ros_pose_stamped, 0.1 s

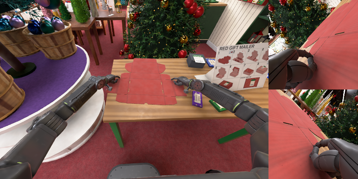R 642 -349 -12, 30 11 -95, 89 31 32, 0, tips 28 66 79, 23 94 101, 4 34 53, -8 31 50, -19 31 46. L 687 119 -12, 29 -14 -95, -84 44 -33, 0, tips 27 -66 79, 24 -94 101, 4 -33 54, -9 -32 49, -19 -32 46. Base. Head -3 49. Camera 132 -5 541, 66 -3 -75, -5 -100 0
right_pose: {position: {x: 0.6417, y: -0.3494, z: -0.0116}, orientation: {x: 0.571, y: 0.805, z: 0.133, w: 0.095}}
right_gripper: {position: 0.0000}
right_thumb: {thumb_x: 0.0275, thumb_y: 0.0658, thumb_z: 0.0792}
right_index: {index_x: 0.0232, index_y: 0.0941, index_z: 0.1013}
right_middle: {middle_x: 0.0041, middle_y: 0.0342, middle_z: 0.0534}
right_ring: {ring_x: -0.0084, ring_y: 0.0312, ring_z: 0.0496}
right_little: {little_x: -0.0187, little_y: 0.0313, little_z: 0.0457}
left_pose: {position: {x: 0.6873, y: 0.1191, z: -0.0117}, orientation: {x: -0.510, y: 0.844, z: -0.139, w: 0.089}}
left_gripper: {position: 0.0000}
left_thumb: {thumb_x: 0.0272, thumb_y: -0.0657, thumb_z: 0.0792}
left_index: {index_x: 0.0241, index_y: -0.0943, index_z: 0.1010}
left_middle: {middle_x: 0.0045, middle_y: -0.0334, middle_z: 0.0536}
left_ring: {ring_x: -0.0085, ring_y: -0.0318, ring_z: 0.0492}
left_little: {little_x: -0.0188, little_y: -0.0316, little_z: 0.0461}
base: {forward: 0.0000, left: 0.0000, turn_left: 0.000}
head: {pan: -0.048, tilt: 0.850}

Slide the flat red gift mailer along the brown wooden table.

right_pose: {position: {x: 0.6090, y: -0.3304, z: -0.0108}, orientation: {x: 0.541, y: 0.829, z: 0.124, w: 0.077}}
right_thumb: {thumb_x: 0.0276, thumb_y: 0.0656, thumb_z: 0.0794}
right_index: {index_x: 0.0252, index_y: 0.0911, index_z: 0.1023}
right_middle: {middle_x: 0.0041, middle_y: 0.0342, middle_z: 0.0533}
right_ring: {ring_x: -0.0085, ring_y: 0.0313, ring_z: 0.0496}
right_little: {little_x: -0.0184, little_y: 0.0314, little_z: 0.0458}
left_pose: {position: {x: 0.6469, y: 0.1435, z: -0.0115}, orientation: {x: -0.486, y: 0.861, z: -0.131, w: 0.071}}
left_thumb: {thumb_x: 0.0273, thumb_y: -0.0653, thumb_z: 0.0796}
left_index: {index_x: 0.0240, index_y: -0.0913, index_z: 0.1030}
left_middle: {middle_x: 0.0045, middle_y: -0.0334, middle_z: 0.0535}
left_ring: {ring_x: -0.0086, ring_y: -0.0319, ring_z: 0.0491}
left_little: {little_x: -0.0185, little_y: -0.0315, little_z: 0.0462}
base: {forward: 0.0000, left: -0.0002, turn_left: 0.000}
